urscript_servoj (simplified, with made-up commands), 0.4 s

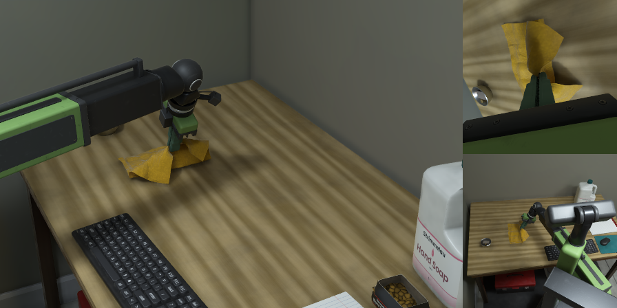R joints -57 174 26 -81 15, 341 678 74, -27 36 -89, 59 -67 -46, 3. Torso joints 475. Camera 886 -944 948, -21 86 -47, 97 23 -1
servoj([-1.0028, 0.174, 0.4572, -1.4162, 0.2563])
rq_move(249)
set_torso([0.475])

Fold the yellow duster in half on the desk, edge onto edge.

servoj([-1.1610, 0.227, 0.1532, -1.4967, 0.4461])
rq_move(255)
